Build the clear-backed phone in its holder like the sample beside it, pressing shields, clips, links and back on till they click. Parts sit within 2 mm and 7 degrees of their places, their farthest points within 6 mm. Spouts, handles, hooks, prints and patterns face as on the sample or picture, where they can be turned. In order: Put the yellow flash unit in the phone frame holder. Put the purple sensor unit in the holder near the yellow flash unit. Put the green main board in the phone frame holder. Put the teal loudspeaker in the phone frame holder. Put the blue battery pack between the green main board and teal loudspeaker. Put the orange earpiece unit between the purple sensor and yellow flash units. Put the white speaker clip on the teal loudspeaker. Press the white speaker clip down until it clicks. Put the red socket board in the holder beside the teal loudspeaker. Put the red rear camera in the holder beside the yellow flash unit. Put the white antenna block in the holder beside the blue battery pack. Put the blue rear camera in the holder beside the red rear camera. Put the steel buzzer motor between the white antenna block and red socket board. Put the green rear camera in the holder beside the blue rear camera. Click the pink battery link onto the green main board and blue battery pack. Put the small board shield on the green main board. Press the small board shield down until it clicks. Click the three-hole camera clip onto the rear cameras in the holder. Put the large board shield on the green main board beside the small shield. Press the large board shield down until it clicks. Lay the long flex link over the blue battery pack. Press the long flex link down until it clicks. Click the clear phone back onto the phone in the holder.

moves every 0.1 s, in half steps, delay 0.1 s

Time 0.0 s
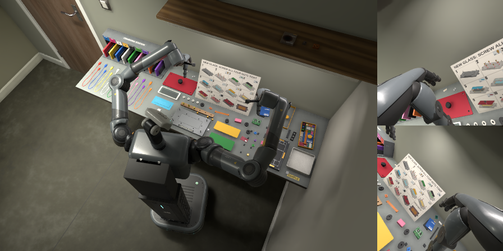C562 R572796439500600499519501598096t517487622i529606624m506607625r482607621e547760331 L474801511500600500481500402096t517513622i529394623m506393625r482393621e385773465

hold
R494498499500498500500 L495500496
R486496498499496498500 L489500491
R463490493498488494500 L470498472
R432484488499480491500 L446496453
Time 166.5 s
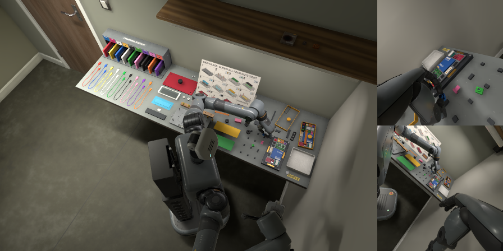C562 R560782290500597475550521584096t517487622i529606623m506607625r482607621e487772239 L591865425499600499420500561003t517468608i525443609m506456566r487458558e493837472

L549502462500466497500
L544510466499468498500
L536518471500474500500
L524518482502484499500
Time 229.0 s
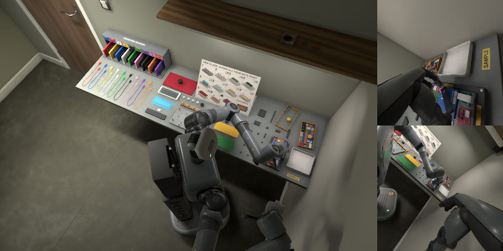C562 R561782290500597475550521584096t517487622i529606623m506607625r482607621e487772239 L604863393494597522407503463044t517495621i527413622m506456572r487459564e536833450

L500488500500504500500t500492489i499508489
L500480500497510500500t500489487i499511488m500500501r500500501
L498480501496524498500t500489491i499511492
L498486501494538499500t500490496i499510497e479482542
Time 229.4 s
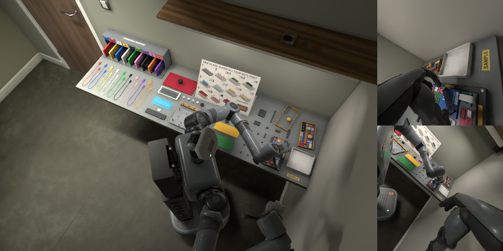C562 R561782290500597475550521584096t517487622i529606623m506607625r482607621e487772239 L604861393495597522406502466031t517487611i527422612m506457575r487460567e536832451

L500494503493550500500t500495499i500503499e469478552
L501498502491556501500t501497499i500505499m500500499r500500499
L498500501491560501500t500502500i500502500m500499500r500500499
L500500500490560503500t500498500i500503500r500501500
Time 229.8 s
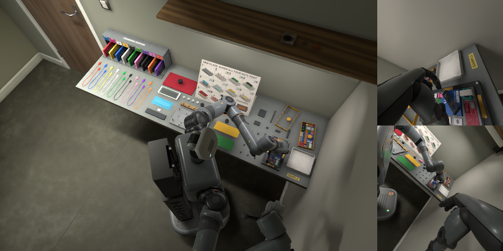C562 R560782290500597475550521584096t517487622i529606623m506607625r482607621e487772239 L604859393501598518400502500019t517478607i526430608m506456575r487460567e530828461

L501498502490560503500t500497500r500500501
L502498503491560504500t500496500
L502500503492562506500i500504499m500501499r500500499
L504500502492560506500t500493498i499508497m500500497r500500497
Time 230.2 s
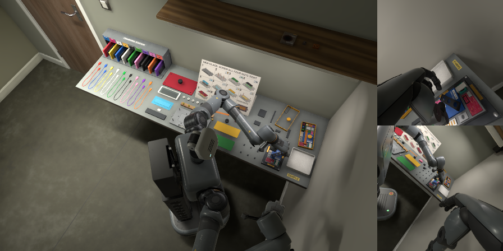C562 R560782290500597475550521584096t517487622i529606623m506607625r482607621e487772239 L604859393505599509410501543016t517476607i526432608m506456575r487460567e523823469

L503502500492560506500t500500499i500501500m500501500r500500499
L503510500493558507500t500501501i500497502m500500501r500500501
L504522502495554506500
L503534500497544507500t500501501
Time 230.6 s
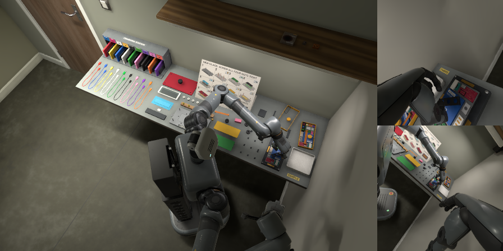C562 R560782290500597475550521584096t517487622i529606623m506607625r482607621e487772239 L605860393503600502438500578012t517474607i526435608m506456574r487460566e523817472

L501532502499530506500i500499500
L500522500500516503500
L500510500
L500504500500502500500
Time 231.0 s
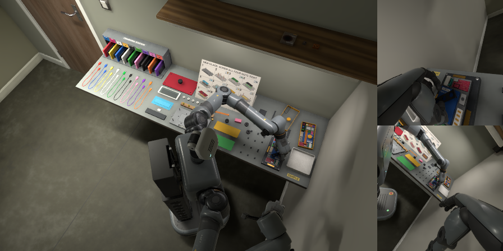C562 R561782290500597475550521584096t517487622i529606623m506607625r482607621e487772239 L605866393500600500458500591014t517475608i526433609m506456575r487460567e526818469

L500500500
hold
hold
hold
Le504482505
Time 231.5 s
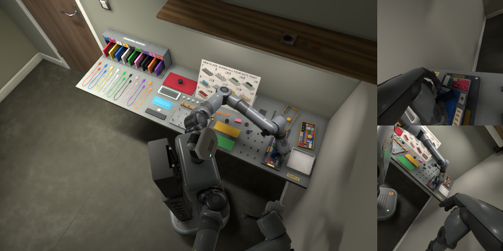C562 R561782290500597475550521584096t517487622i529606623m506607625r482607621e487772239 L605866393500600500459500591014t517475608i526433609m506456575r487460567e526818469

Le507460510
Le510448510
Le511442509
Le512442506
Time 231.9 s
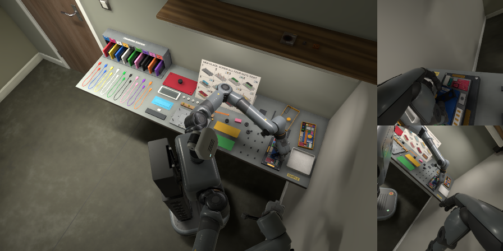C562 R561782290500597475550521584096t517487622i529606623m506607625r482607621e487772239 L605866393500600500459500591014t517475608i526433609m506456575r487460567e527811471

Le507462503
hold
hold
hold
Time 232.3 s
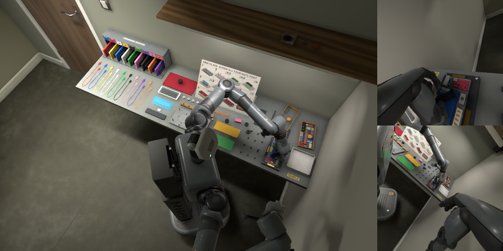C562 R561782290500597475550521584096t517487622i529606623m506607625r482607621e487772239 L605866393500600500459500591014t517475608i526433609m506456575r487460567e529803471

L500500500
hold
L500502500
L500506500
L500508500500498500500
L500510500
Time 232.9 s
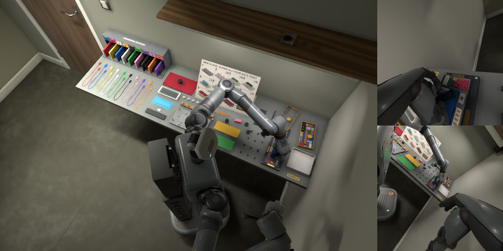C562 R560782290500597475550521584096t517487622i529606623m506607625r482607621e487772239 L605867393500600500459500591014t517475608i526433609m506456575r487460567e529804471

L499508498
hold
L498502501
hold
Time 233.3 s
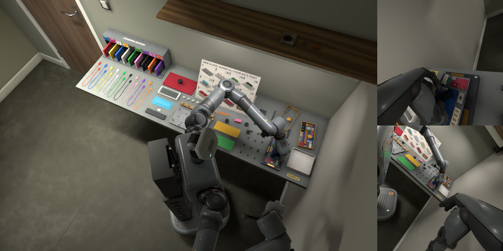C562 R561782290500597475550521584096t517487622i529606623m506607625r482607621e487772239 L605868393500600500458500591014t517475608i526433609m506456575r487460567e529804471

hold
Lt500499500i500501500
Lt500495500i499505500
hold
Li499505500
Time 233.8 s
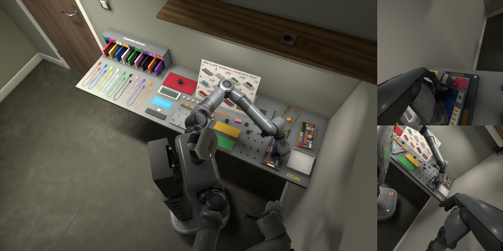C562 R561782290500597475550521584096t517487622i529606623m506607625r482607621e487772239 L605869393500600500458500591010t517472608i526436609m506456575r487460567e529804471

Lt500498500i499505500
Li499505500
Lt500498500i500503500
Lt500500499i500501499
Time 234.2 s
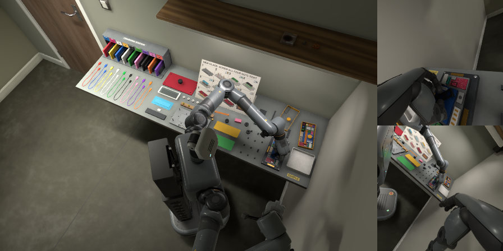C562 R560782290500597475550521584096t517487622i529606623m506607625r482607621e487772239 L605869393500600500458500591005t517470608i525441610m506456575r487460567e529804471

Lt501498498i500503498m500500497r500500497
hold
Lt501496498i500505498m500500497r500500497
Lm500500497r500500497
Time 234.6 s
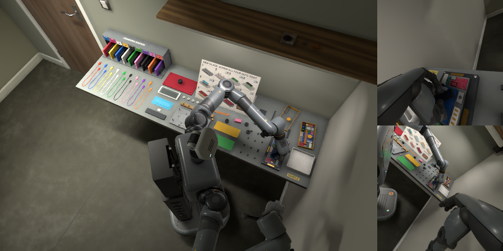C562 R561782290500597475550521584096t517487622i529606623m506607625r482607621e487772239 L605869393500600500458500591005t517470607i525441609m506456572r487460564e529804471

Lm500500497r500500497
Lt501496499m500500497r500500497
L500492500m500500497r500500497
L500480500
